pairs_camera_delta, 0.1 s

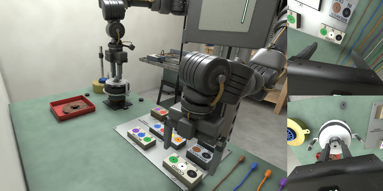R -131 -94 819, -3 92 40, 73 30 -62, 34. L 108 146 410, -3 92 40, 74 29 -60, 110. Base. Camera 1253, 3 -92 -40

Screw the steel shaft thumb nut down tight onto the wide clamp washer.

R: position x=+0 y=+0 z=+0 rotation rx=+0.8 ry=-22.4 rz=-9.8 | L: position x=+0 y=+0 z=+0 | base forward=+0 left=+0 turn_left=+0.0
